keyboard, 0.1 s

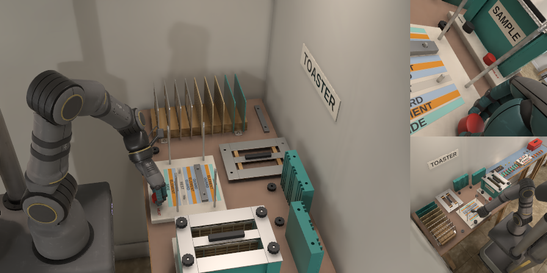R -124 965 873, 1 100 2, 50 2 -87, 21, tips 13 22 104, 18 54 105, 3 56 105. Base. Camera 1009, 0 65 76, 100 0 0

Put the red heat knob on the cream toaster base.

> f2 x15
